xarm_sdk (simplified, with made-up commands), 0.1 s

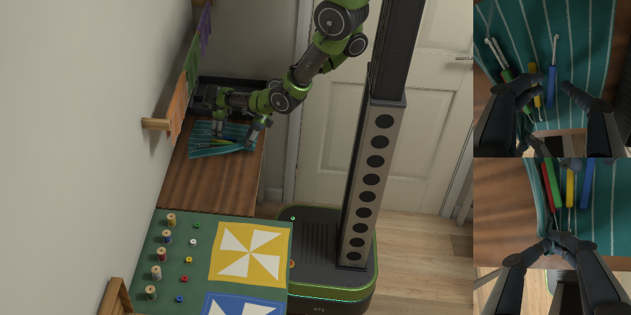R 360 -5 44, 41 19 -89, 1 -98 -21, 0, tips 0 -7 145, 12 4 147, -12 4 146. L 480 -72 34, 3 0 -100, -24 -97 -1, 26, tips 0 22 145, 12 -20 146, -12 -21 146. Base. Camera 181 1669 1506, 10 -73 -68, -99 -13 0
right.set_servo_cartesian([360.1, -5.2, 43.6, -166.8, -23.6, -5.0])
right.set_gripper_position(0)
right.move_thumb(0.0, -7.4, 145.3)
right.move_index(11.5, 3.6, 147.2)
right.move_middle(-11.5, 4.2, 146.1)
left.set_servo_cartesian([480.3, -72.2, 34.0, -179.6, -1.8, -13.6])
left.set_gripper_position(172)
left.move_thumb(0.0, 22.0, 145.4)
left.move_index(11.5, -20.5, 146.4)
left.move_middle(-11.5, -20.8, 146.4)
base.move(0.0, 0.0, 0.0)

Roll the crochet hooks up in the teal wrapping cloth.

right.move_thumb(0.0, 5.9, 139.3)
right.move_index(11.5, -8.3, 141.3)
right.move_middle(-11.5, -4.7, 142.1)
left.set_gripper_position(171)
left.move_thumb(0.0, 22.1, 145.8)
left.move_index(11.5, -20.8, 146.5)
left.move_middle(-11.5, -21.2, 146.5)
base.move(-0.1, 0.1, 0.0)
